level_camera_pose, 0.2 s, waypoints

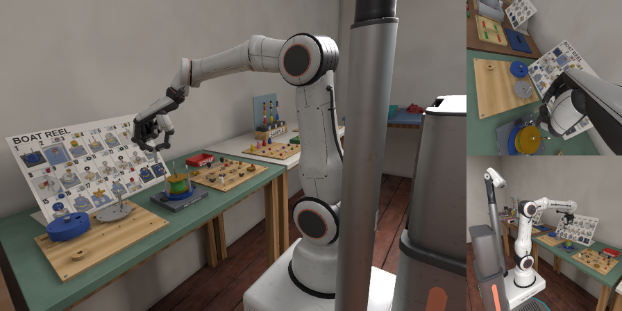R -290 228 832, -8 100 0, -100 -8 -2, 0, tips 25 51 154, 26 79 157, 9 64 89, -15 60 79, -31 60 73. Base. Camera 426, -2 30 95, 100 8 0
R428557458492600500400492498000t500500500i500500500m500500500r500500500l500500500 B500500500

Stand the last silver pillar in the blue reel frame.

R432557470493600498401493484000t501504497i501496498r500501500l501500500
